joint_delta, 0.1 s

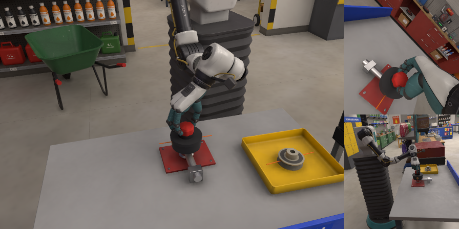R joints 25 2 84 -37 -103 77, 485 -347 120, 1 0 -100, 4 -100 0, 35, tips 7 21 123, 25 71 125, 5 73 125, -10 43 56, -22 42 51. Torso joints 453. Base. Camera 1110 -629 638, -77 29 -56, 38 93 -3

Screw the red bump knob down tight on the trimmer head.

R522499465492459566485t516553472i496473490m500472488r500501500l500500500 B500500500
